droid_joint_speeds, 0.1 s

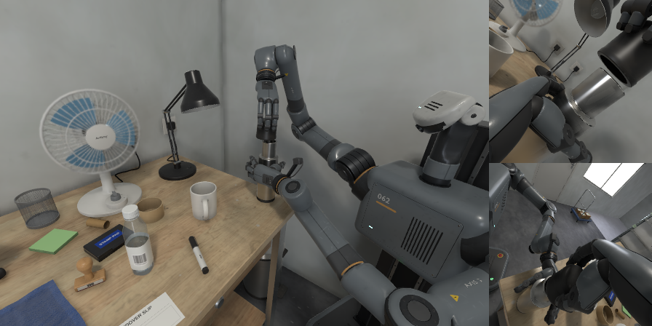R joints 149 121 -91 103 141 -111 -22, 321 -390 1175, 0 0 -100, 49 87 0, 57, tips 17 11 124, 27 82 125, 6 87 124, -15 79 121. L joints 79 7 -73 96 18 -13 147, 310 -406 1022, -62 -78 -8, -78 62 1, 96, tips 16 13 121, 29 -105 124, 6 -107 125, -18 -106 121. Torso joints 466. Camera 751 221 1377, -44 -79 -43, -88 48 2

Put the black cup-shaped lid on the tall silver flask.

[0.00, 0.00, 0.00, 0.00, 0.00, 0.00, 0.00, 0.56, 0.000, 0.000, 0.000, 0.000, 0.000, 0.000, 0.000, 0.000, 0.000, 0.000, 0.000, 0.000, 0.00, 0.00, 0.00, 0.00, 0.00, 0.00, 0.00, 0.00, -0.001, -0.049, 0.005, -0.005, 0.019, 0.001, 0.000, 0.012, 0.007, 0.000, 0.015, 0.000, 0.000]
